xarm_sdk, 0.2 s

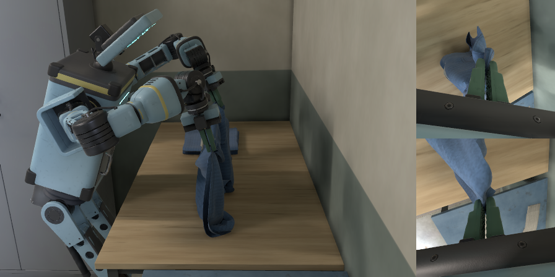R 479 -355 337, 27 1 -96, 96 -2 27, 4. L 498 113 338, 40 -7 -91, 78 -50 38, 5. Base. Camera 529 -1630 831, -4 94 -34, 100 3 -3
right.set_servo_cartesian([478.8, -354.6, 336.8, 164.4, -0.8, 88.8])
right.set_gripper_position(35)
left.set_servo_cartesian([498.3, 113.0, 338.2, 157.6, -8.5, 60.9])
left.set_gripper_position(37)
base.move(0.0, 0.0, 0.0)

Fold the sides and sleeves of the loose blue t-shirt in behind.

right.set_servo_cartesian([472.5, -350.9, 356.0, 162.6, -0.8, 88.8])
right.set_gripper_position(0)
left.set_servo_cartesian([490.4, 127.9, 358.0, 156.7, -6.9, 66.1])
left.set_gripper_position(0)
base.move(-0.2, 0.1, 0.0)
